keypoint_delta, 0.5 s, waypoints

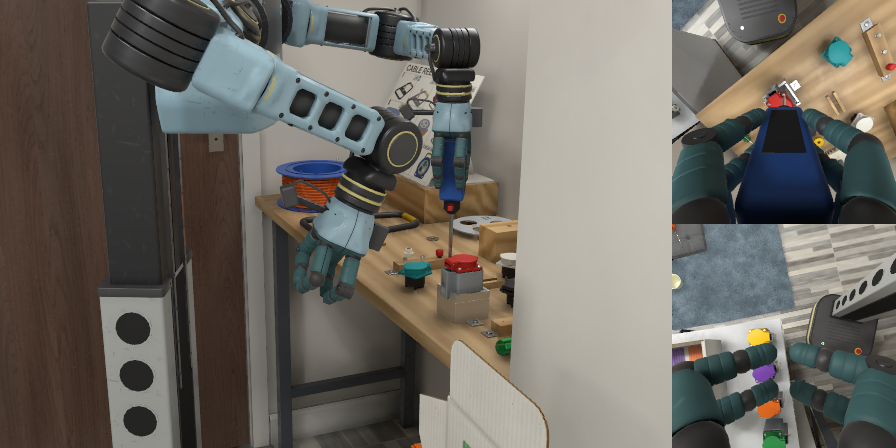R -37 379 980, -43 90 -8, -17 0 98, 9, tips 19 -13 109, 19 12 109, -19 13 109, -19 -13 109. L 196 325 1418, 0 100 1, 25 0 97, 31, tips 19 24 130, 19 -24 130, -19 -25 130, -19 26 131. Base. Camera 575, 0 28 96, 100 1 0

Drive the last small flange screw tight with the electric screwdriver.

R500500500t500500500i500500500m500500500r500500500 L499504494496499489503500517t499477491i505536482m505538480r505460480 B500500500
